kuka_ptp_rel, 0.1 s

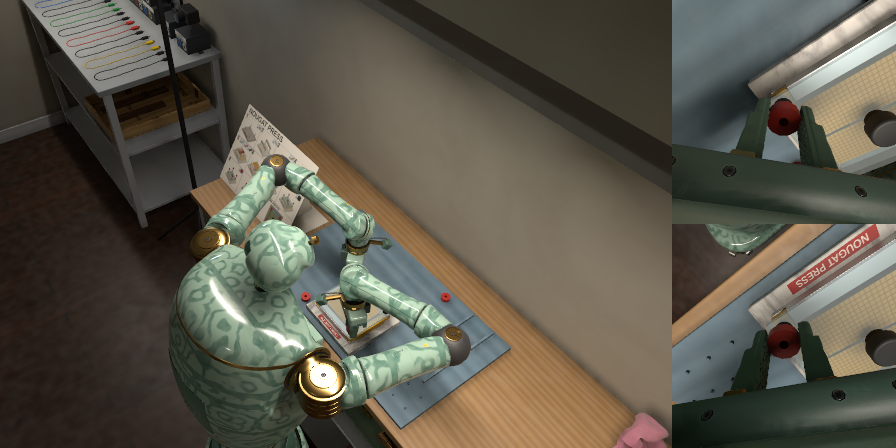R joints 98 20 -92 127 122 -107 -17, 322 -37 954, 0 0 -100, 37 93 0, 28. L joints 109 31 -105 109 122 -93 59, 449 109 954, 1 0 -100, -72 -69 0, 28. Torso joints 299. Base. Camera -316 -775 2354, 43 55 -71, 80 -59 2

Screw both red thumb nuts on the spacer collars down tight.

R: PTP_REL {A1 2.00, A2 -0.20, A3 -1.77, A4 0.02, A5 -0.42, A6 2.73, A7 10.35}
R: GRIP(18.0)
L: PTP_REL {A1 -1.53, A2 0.30, A3 1.84, A4 -0.04, A5 0.01, A6 -1.80, A7 -10.45}
L: GRIP(18.0)
